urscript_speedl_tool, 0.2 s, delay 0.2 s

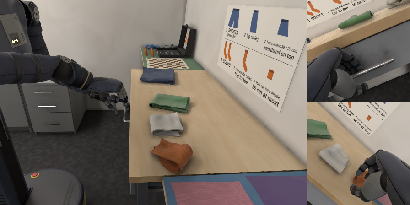R -107 329 627, 33 94 10, 89 -34 29, 12, tips 15 28 124, 15 66 126, 7 43 74, -10 40 66, -22 39 60. L -144 580 1002, 46 83 -30, -88 46 -8, 28, tips 15 -25 124, 21 -68 126, 4 -68 125, -13 -69 122, -27 -71 109. Base. Camera 624, 2 45 89, 100 -4 0

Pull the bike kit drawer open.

speedl(in_tool([0.000, 0.000, 0.000, 0.00, 0.00, 0.00]), a=5) # right
rq_move(223) # right
set_thumb([0.000, 0.000, 0.000]) # right
set_index([0.000, 0.000, 0.000]) # right
set_middle([0.000, 0.000, 0.000]) # right
set_ring([0.000, 0.000, 0.000]) # right
set_little([0.000, 0.000, 0.000]) # right
speedl(in_tool([0.000, 0.000, 0.000, 0.00, 0.00, 0.00]), a=5) # left
rq_move(222) # left
set_thumb([0.000, -0.017, 0.000]) # left
set_index([0.000, 0.012, -0.002]) # left
set_middle([0.000, 0.019, 0.000]) # left
set_ring([0.000, 0.015, 0.000]) # left
set_little([-0.001, 0.016, 0.000]) # left
set_base([0.000, 0.000, 0.00])
